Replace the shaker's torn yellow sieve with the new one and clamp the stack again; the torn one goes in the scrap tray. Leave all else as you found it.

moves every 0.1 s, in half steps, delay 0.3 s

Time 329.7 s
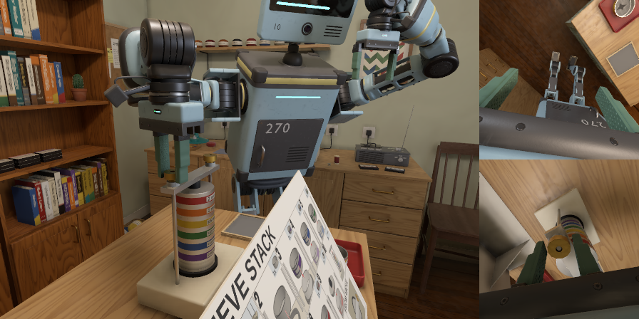C514 R473543371500600500415500553037e442504440 L599497469500600499404500471110e662478496

R500502500500500500500
R500502500500554500500
R500502500500592500500
R500502500500606500500
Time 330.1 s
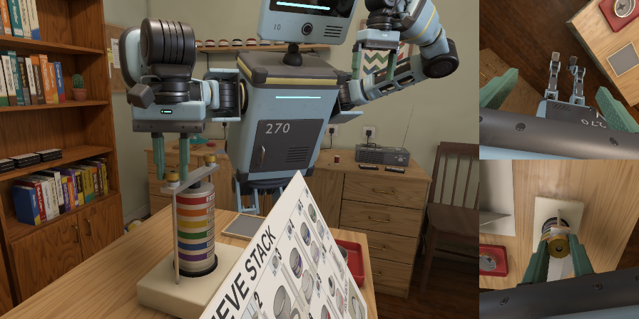C514 R473543371500600500400500502028e442503440 L599497469500600499404500471110e662478496

R500502500500608500500
R500502500500610500500e497494503
R500502500500610500500
R500502500500608500500
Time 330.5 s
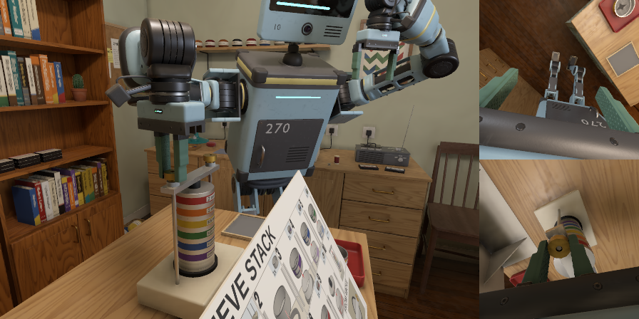C514 R473543371500600500423500564028e442504440 L599497469500600499404500471110e662478496

R500502500500608500500
R500502500500610500500
R500502500500610500500
R500502500500610500500
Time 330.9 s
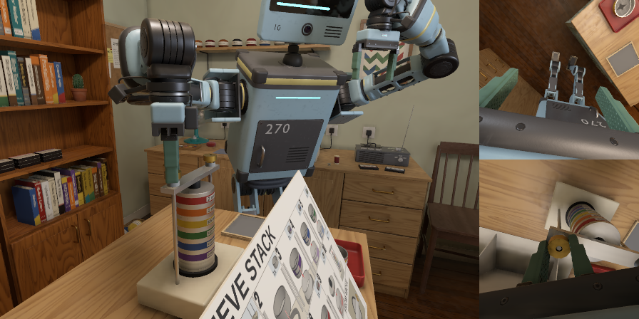C514 R473543371500600500495500600028e442503440 L599497469500600499404500471110e662479496

R500502500500610500500
R500502500500608500500
R500502500500608500500e500494500
R500502500500610500500
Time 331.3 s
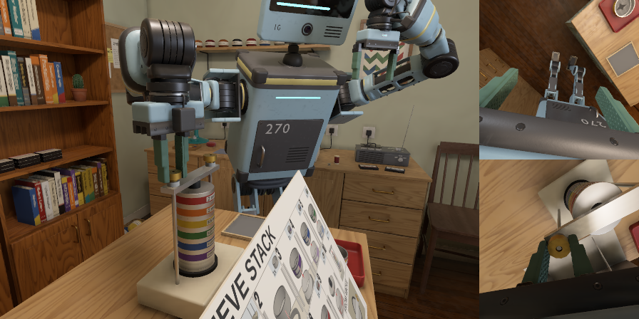C514 R473543371500600500571500570028e442504440 L599497469500600499404500471110e662479496

R500502500500610500500
R500502500500608500500
R500502500500608500500
R500502500500610500500
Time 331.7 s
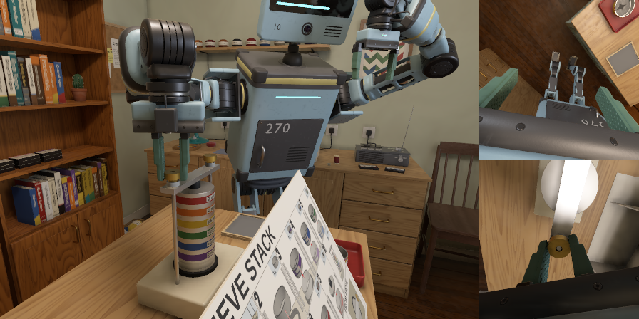C514 R473543371500600500600500505028e442503440 L599497469500600499404500471110e662478496

R500502500500610500500
R500502500500608500500
R500502500500608500500e500494500
R500502500500610500500
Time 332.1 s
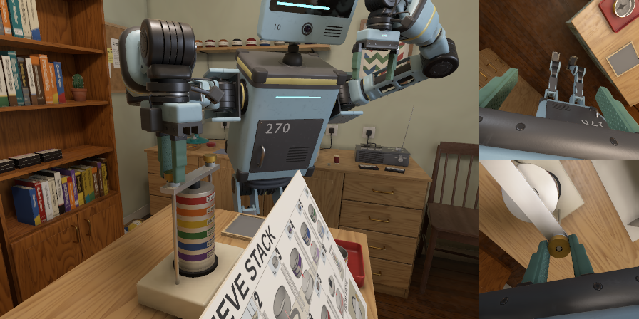C514 R473543371500600500563500423028e442503440 L599497469500600499404500471110e662478496

R500502500500610500500
R500502500500608500500
R500502500500602500500
R500502500500564500500
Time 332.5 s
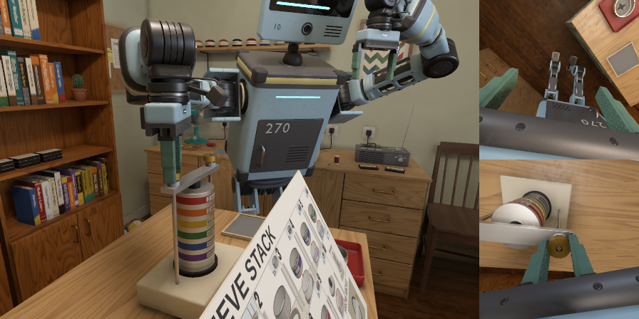C514 R473543371500600500485500401028e442503440 L599497469500600499404500471110e662478496

hold
hold
R500502500500500500500
hold
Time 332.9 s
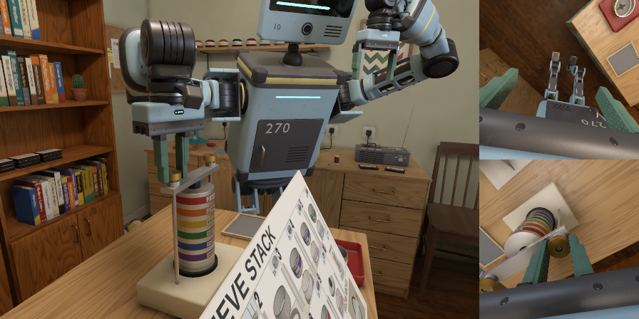C514 R473543371500600500433500426028e442503440 L599497469500600499404500471110e662478496

R500502500500498500515
R500502500500492500509
R500500500500478500500
R500498500500442500500
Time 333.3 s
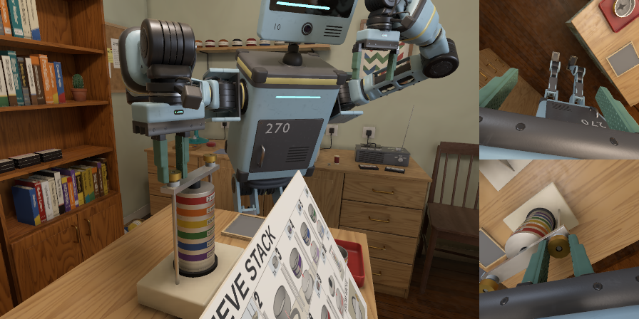C514 R473543371500600500432500426028e442503440 L599497469500600499404500471110e662478496

R500498500500408500500
R500500500500394500500
R500500500500392500500e500494500
R500500500500390500500
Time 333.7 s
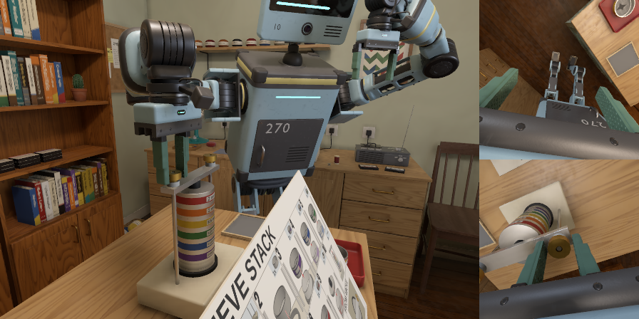C514 R473543371500600500459500409037e442504440 L599497469500600499404500471110e662478496

R500500500500390500500
R500502500500390500500
R500500500500392500500
R500500500500392500500
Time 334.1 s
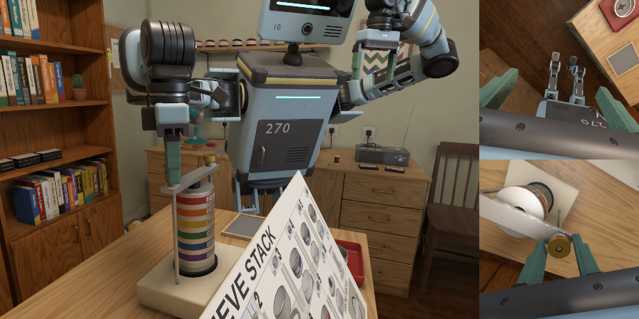C514 R473543371500600500539500408037e442503440 L599497469500600499404500471110e662478496

R500500500500390500500
R500500500500390498500
R500500500500390498500
R500500500500392500500e500494500
